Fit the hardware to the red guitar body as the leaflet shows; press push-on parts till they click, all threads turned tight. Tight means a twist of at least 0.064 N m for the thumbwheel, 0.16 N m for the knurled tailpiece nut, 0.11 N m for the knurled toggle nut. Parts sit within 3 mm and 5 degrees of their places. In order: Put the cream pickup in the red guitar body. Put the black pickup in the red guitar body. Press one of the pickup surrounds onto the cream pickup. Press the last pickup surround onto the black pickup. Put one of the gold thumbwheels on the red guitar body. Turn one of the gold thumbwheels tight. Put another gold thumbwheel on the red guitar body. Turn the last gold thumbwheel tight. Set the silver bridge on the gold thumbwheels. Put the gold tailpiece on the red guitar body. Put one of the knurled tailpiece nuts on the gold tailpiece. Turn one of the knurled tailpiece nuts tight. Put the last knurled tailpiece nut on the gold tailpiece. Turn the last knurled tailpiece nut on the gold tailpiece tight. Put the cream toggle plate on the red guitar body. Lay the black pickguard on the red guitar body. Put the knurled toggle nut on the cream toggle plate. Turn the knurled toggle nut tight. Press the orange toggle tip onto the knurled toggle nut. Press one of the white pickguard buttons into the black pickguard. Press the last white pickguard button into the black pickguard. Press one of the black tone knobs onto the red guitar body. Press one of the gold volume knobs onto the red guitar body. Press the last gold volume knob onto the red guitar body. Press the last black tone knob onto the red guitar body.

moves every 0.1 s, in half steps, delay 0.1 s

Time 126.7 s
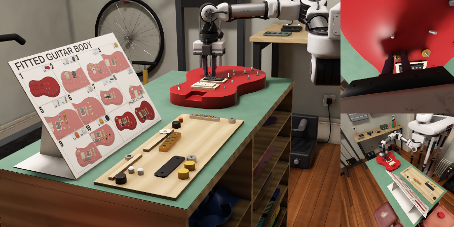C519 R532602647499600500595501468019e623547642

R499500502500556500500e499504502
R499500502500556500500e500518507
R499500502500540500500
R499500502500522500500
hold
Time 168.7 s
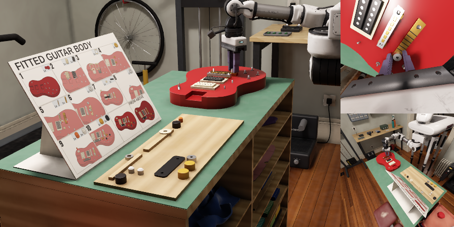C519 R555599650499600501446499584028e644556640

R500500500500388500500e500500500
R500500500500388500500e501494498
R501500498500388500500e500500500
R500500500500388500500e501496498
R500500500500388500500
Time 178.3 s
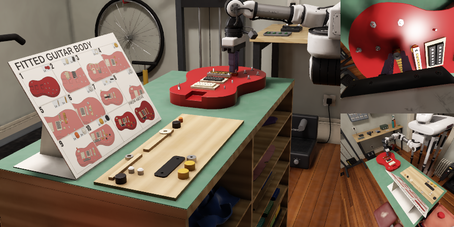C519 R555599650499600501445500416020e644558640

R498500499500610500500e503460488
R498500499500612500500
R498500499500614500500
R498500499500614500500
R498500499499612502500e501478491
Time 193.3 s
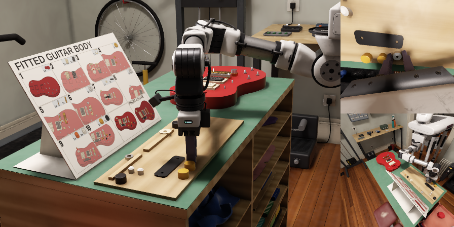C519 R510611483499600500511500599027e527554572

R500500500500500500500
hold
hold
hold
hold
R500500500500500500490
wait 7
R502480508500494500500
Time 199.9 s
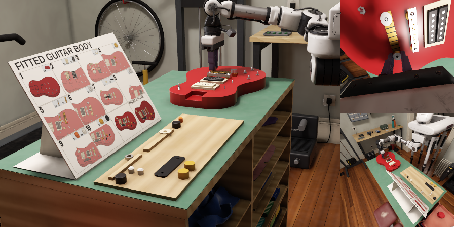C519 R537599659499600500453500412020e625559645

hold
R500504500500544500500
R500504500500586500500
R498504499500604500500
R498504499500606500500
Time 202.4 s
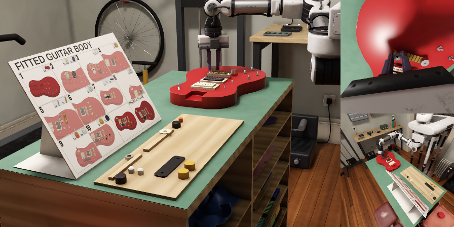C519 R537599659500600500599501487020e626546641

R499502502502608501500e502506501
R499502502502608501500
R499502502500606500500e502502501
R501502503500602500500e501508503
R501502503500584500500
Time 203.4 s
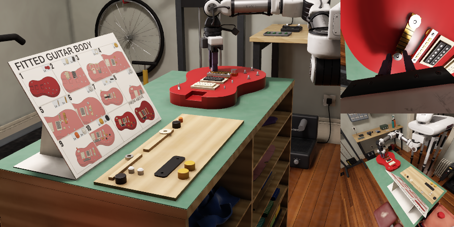C519 R537599659499600501518501402028e626545641

hold
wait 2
R500500500500454500500
R500500500500410500500
R500500500500390500500
R500500500502388501500
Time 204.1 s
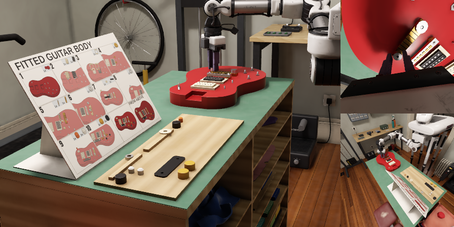C519 R537599659499600500548501412028e626547642

R500500500502388501500
R500500500501390498500e499528509
R500500500501390498500
R498502499500388500500
R500500500500388500500
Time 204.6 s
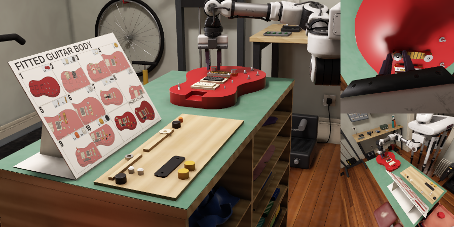C519 R537599659499600501600501505028e625555644

R500500500500388500500
R500500500500388500500
R500500500500388500500e500500500
R500500500500390500500
R500500500500390500500
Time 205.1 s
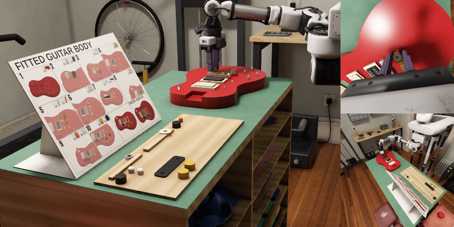C519 R537599659499600501556500583028e625558645

R500500500500388500500e497502501
R500500500500388500500e502486497
R500498500500388500500
R500500500500388500500
R500502500500390500500e499506502
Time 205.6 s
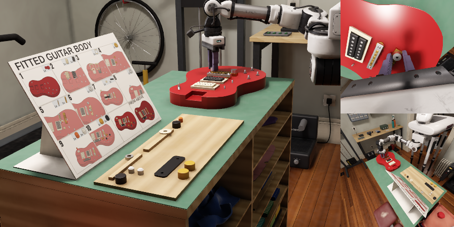C519 R537599659499600501450499587028e625559645

R500500500500390500500e502486497
R500498500500388500500
R500498500500388500500
R500500500500388500500e499508502
R500500500500388500500e502486497
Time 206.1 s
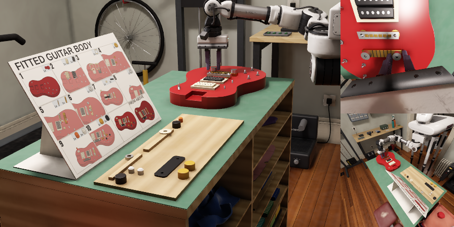C519 R537599659499600501401499513028e625558645

R500500500500390500500
R500500500500394500500
R500502500500412500500
R500500500500436500500
R500500500500466500500
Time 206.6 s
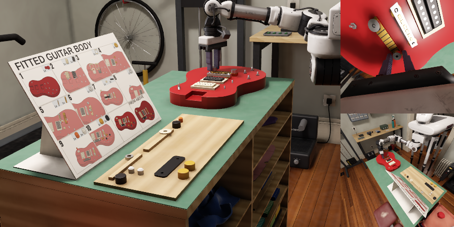C519 R537599659499600501436500423028e625560645

hold
hold
R500500500500502500485
hold
hold
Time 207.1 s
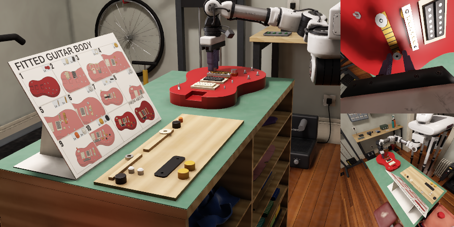C519 R537599659499600501443500418028e625560646

hold
hold
hold
hold
R500500500500500500490
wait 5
R500500500500544500500
R500500500500590500500
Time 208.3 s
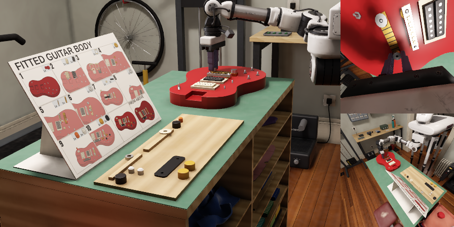C519 R537599659499600501441500420020e625560646

R500500500500610500500
R498500499500610500500
R498500499500612500500
R498500499500612500500e502470492
R498500499500612500500
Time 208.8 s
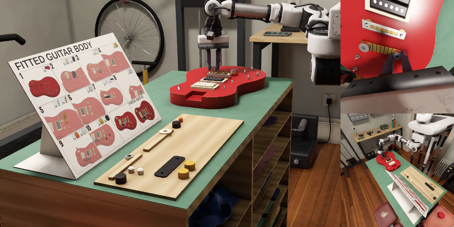C519 R537599660499600501401499517020e626554644

R498500499500610500500
R498500499500610500500
R497500498500612500500
R496500500500612500500
R496500500499610502500e499494497
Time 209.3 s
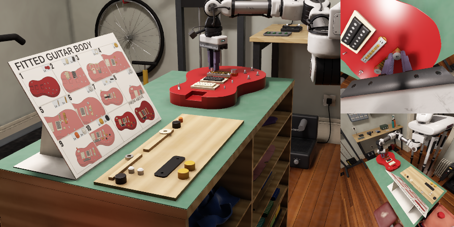C519 R537599659500600501453499588020e626548642

R496500500499610502500e500500500
R495500501500612500500
R495500501502612501500e499504502
R495500501502612501500
R496500502501612503500e501496498
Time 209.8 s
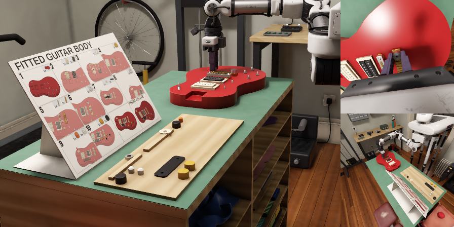C519 R537599659500600500550500586020e626546641

R496500502502612501500e502504501
R496500502502612501500
R496500502502610501500e499504502
R498500503502610501500e499504502
R498500503502612501500
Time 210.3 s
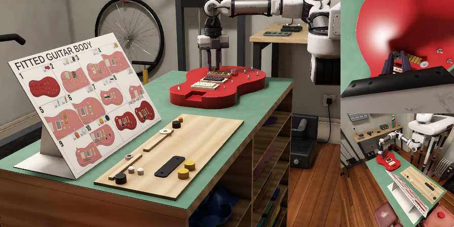C519 R537599659500600500600500503020e626546641

R498500503502612501500e499504502
R498500503500612500500e498508503
R500500504500612500500
R500500504502608501500
R501500503500588500500
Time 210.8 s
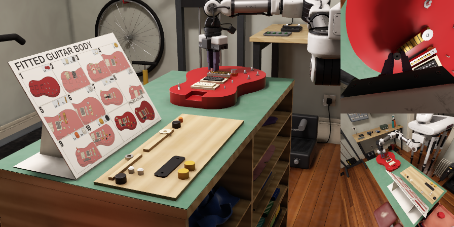C519 R537599659499600501546501411020e626544640

R501500503500562500510
R501500503501534498508
hold
hold
hold
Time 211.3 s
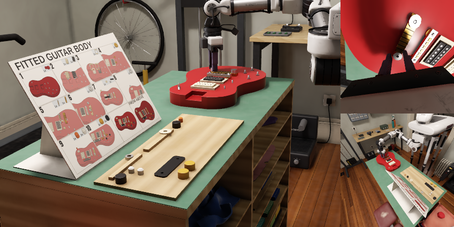C519 R537599659500600501518501402030e625541639

hold
hold
hold
R500500500500454500500
R500500500500410500500e504532512
R500500500500390500500
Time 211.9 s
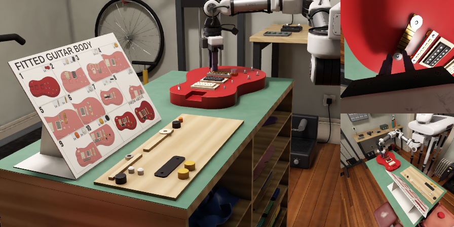C519 R537599659500600501530501405028e625542640

R500500500500388500500
R498500499500388500500
R498500499500390500500
R500500500500390500500
R500500500500388500500
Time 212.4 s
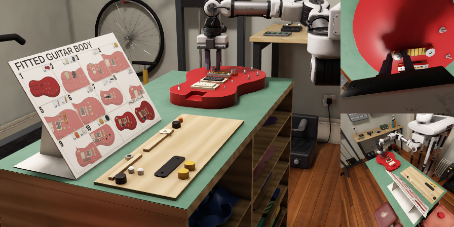C519 R537599659499600501597501475028e626550643

R500500500500388500500
R500500500500388500500
R500500500500388500500
R500502500500390500500
R500500500500390500500
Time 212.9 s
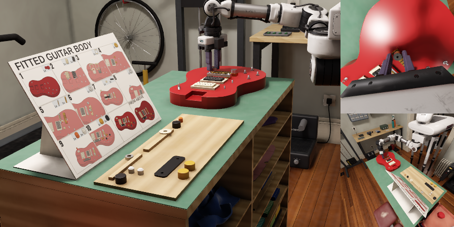C519 R537599659500600501572500570028e625556644

R500500500500388500500e503498499
R500500500500388500500
R500500500500388500500
R500502500500388500500e502506501
R500500500500390500500e502486497
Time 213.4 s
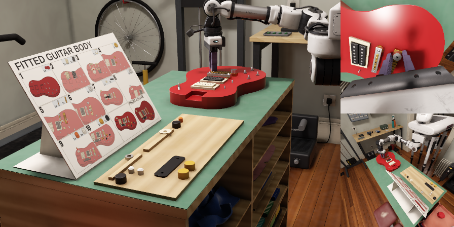C519 R537599659500600501468499595028e625558645

R500498500500390500500
R500500500500388500500
R500502500500388500500e501512503
R500500500500388500500e502486497
R500498500500390500500
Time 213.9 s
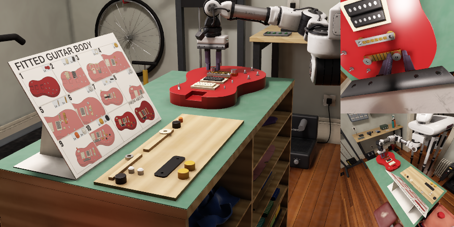C519 R537599659499600501405499533028e625559645

R500500500500390500500
R500502500500388500500e501512503
R500500500500392500500e502486497
R500498500500412500500
R500500500500438500500
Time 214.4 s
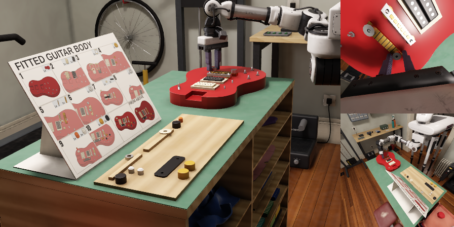C519 R537599659499600501422500437028e625558645

R500502500500468500500
hold
R500498500500498500500
R500500500500500500485
R500500500
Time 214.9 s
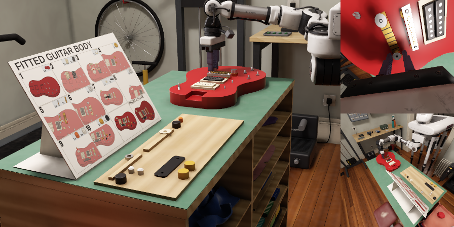C519 R537599659499600501444500417028e625558645

hold
hold
hold
hold
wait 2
R500500500500544500490
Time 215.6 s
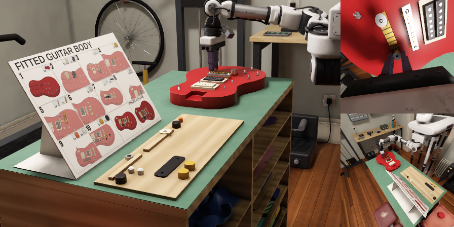C519 R537599659499600501443500418020e625558645

R500500500500590500500
R500500500500610500500
R500500500500612500500
R498500499500612500500
R498500499500612500500e501468491
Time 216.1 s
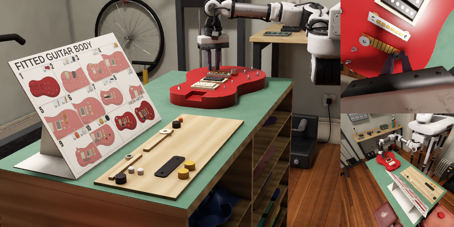C519 R537599659499600501400499496020e626553644

R498500499500610500500
R498500499500610500500
R498500499499612502500
R497500498499612502500e499486495
R496500500500612500500e498500499
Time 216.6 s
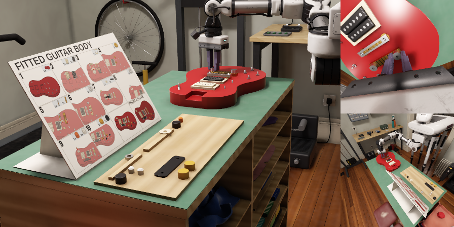C519 R537599659500600501436499577020e626546642

R496500500500612500500
R496500500499612502500e501506503
R495500501501610503500
R495500501502610501500e500498500
R496500502502612501500e498508503
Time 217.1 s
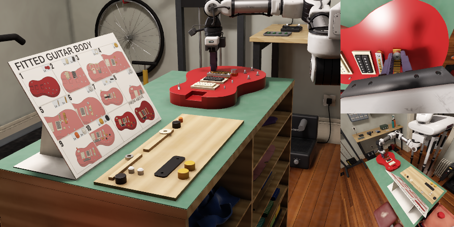C519 R537599659500600500541500591020e626545641

R496500502502612501500
R496500502502612501500e500502500
R496500502502612501500e499506502
R496500502502612501500
R498500503502612501500e499504502
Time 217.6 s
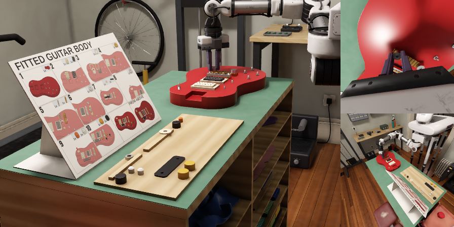C519 R537599659500600500598500522020e626547641

R498500503502612501500
R498500503500612500500e498496499
R498500503500612500500e498508503
R500500504500610500500
R500500504500606500500
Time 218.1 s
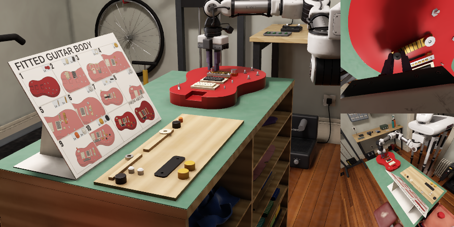C519 R537599659499600500570501428020e626546641

R501500503500588500500
R501500503500564500510e499486495
R501500503500534500508
hold
hold
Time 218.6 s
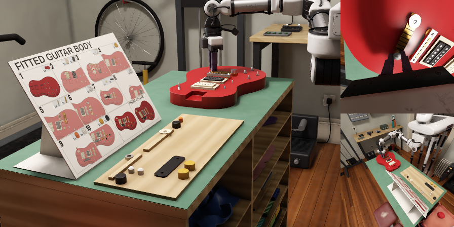C519 R537599659499600501518501402024e626543640

hold
hold
hold
hold
hold
hold
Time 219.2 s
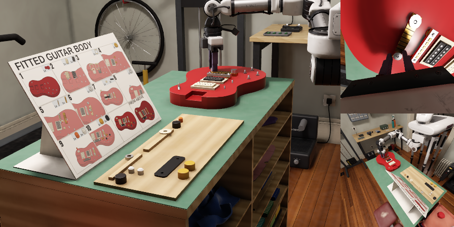C519 R537599659499600501519501402028e626543640

hold
R500500500501456498500
R500500500501410498500
R498500499500390500500
R498500499500388500500
R500500500500388500500
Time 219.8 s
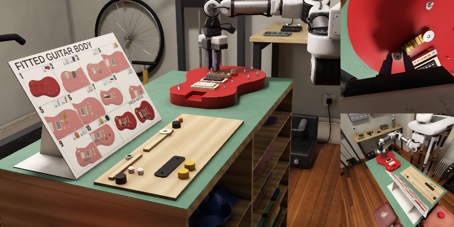C519 R537599659499600501579501439028e626548642

R500500500500388500500e500534512
R500502500500388500500
R500502500500388500500
R500500500500390500500
R500500500500390500500
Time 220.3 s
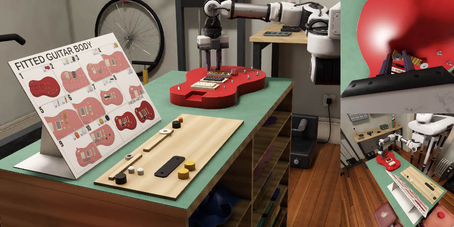C519 R537599659499600501597500526028e625554644

R500500500500388500500
R500500500500388500500
R500500500500388500500e500502500
R500500500500388500500e501494498
R500500500500390500500
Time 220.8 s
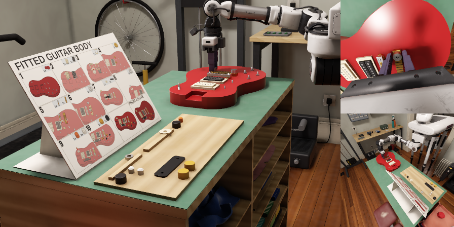C519 R537599659499600501519499598028e625557645

R500500500500390500500
R500500500500388500500e503500499
R500500500500388500500e502488497
R500500500500388500500
R500500500500388500500
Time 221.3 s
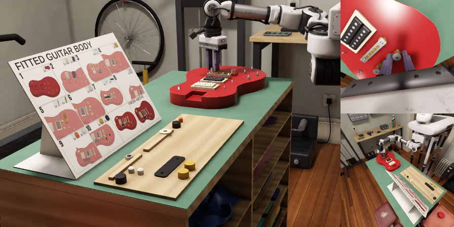C519 R537599659499600501426499567028e625558645

R500500500500388500500e500498500
R500500500500390500500e502486497
R500500500500390500500
R500500500500388500500
R500500500500388500500e501492498
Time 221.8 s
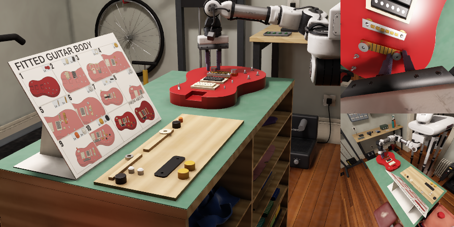C519 R537599659499600501404499473028e625559645

R500500500500392500500
R500498500500412500500e500498500
R500500500500438500500
R500500500500468500500
hold
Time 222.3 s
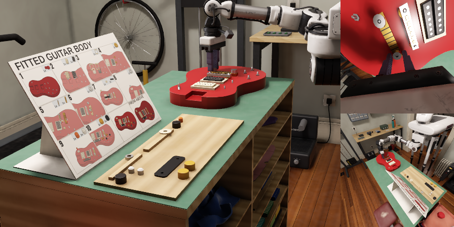C519 R537599659499600501443500418028e625558645

R500500500500498500500
R500500500500500500485
hold
hold
hold
hold
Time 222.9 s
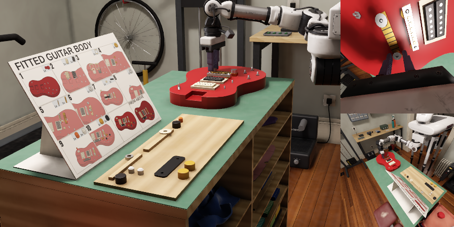C519 R537599659499600501443500418027e625558645

hold
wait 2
R500500500500544500490
R500500500500590500500
R500500500500610500500
R500500500500612500500
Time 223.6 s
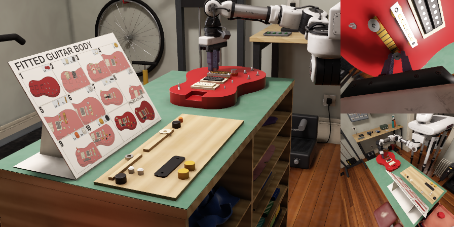C519 R537599659499600501421500439020e625557645

R498500499500612500500
R498500499500612500500
R498500499500612500500
R498500499500612500500e499468490
R498500499500610500500
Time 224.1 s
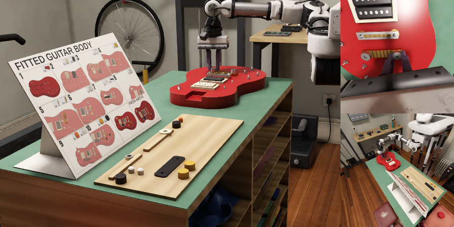C519 R537599659499600501407499536020e626551643

R497500501500610500500
R496500500499612502500e500500500
R496500500499612502500
R496500500500612500500e499506502
R496500500500612500500e499506502
